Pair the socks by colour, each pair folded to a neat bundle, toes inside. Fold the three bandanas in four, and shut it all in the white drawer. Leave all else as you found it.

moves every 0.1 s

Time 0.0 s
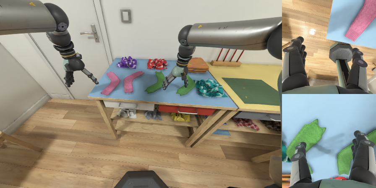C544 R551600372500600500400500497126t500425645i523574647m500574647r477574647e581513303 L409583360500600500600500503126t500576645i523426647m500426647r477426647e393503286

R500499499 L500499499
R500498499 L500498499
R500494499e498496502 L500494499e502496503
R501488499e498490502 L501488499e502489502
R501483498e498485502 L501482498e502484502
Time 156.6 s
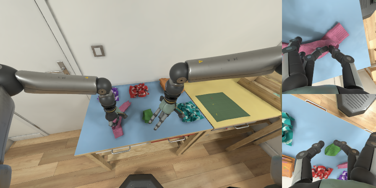C544 R530624327500600500421500439025t500478645i523602629m500520647r477602629e593524303 L451644329500600500460500408000t500507647i523422645m500491648r477423645e390541303

hold
hold
hold
hold
hold
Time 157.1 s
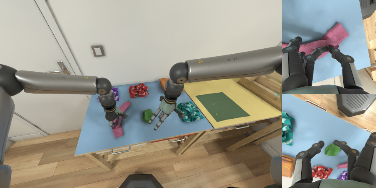C544 R530624327500600500421500439025t500478645i523602629m500520647r477602629e593524303 L451644329500600500460500408000t500507647i523422645m500491648r477423645e390541303

hold
hold
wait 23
L500494503500502500500
L499487508500505500500
L499481513501507500500
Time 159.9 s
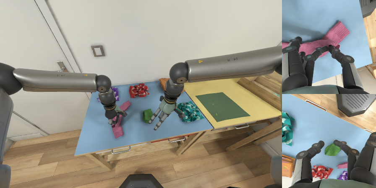C544 R530624327500600500421500439025t500478645i523602629m500520647r477602629e593524303 L451640331500600500456500410000t500507647i523422645m500491648r477423645e390540303

L498477516501509500500
L498478515500510500500e505485499
L498481513500511500500
L498486510500513500500
L499489507500516500500
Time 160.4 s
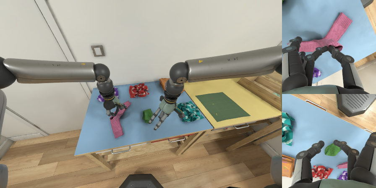C544 R530624327500600500421500439025t500478645i523602629m500520647r477602629e593523303 L450630339500600500437500423000t500507647i523422645m500491648r477423645e392533302

L499491506500518500500
L499492506500518500500
L499492505500518500500
L499493504501518500500e505492500
L498493505501519500500
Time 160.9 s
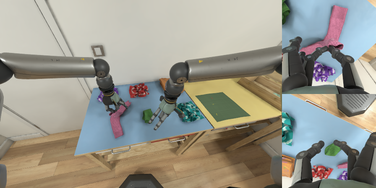C544 R530624327500600500421500439025t500478645i523602629m500520647r477602629e593523303 L450626343500600500414501449000t500507646i523422645m500491648r477423645e393529301

L498494504500519500500
L499495503500519500500
L499496502500518501500
L499497501500518501500
L499498500500518500500
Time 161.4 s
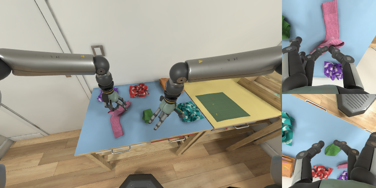C544 R530624327500600500421500439025t500478645i523602629m500520647r477602629e593524303 L449624344500600500401500483000t500507646i523422645m500491648r477423645e394526301

L500499500500519500500
L499499499500519500500t500466477e503495500
L500499499501519500500
L500499499501518500500
L499500498500518500500
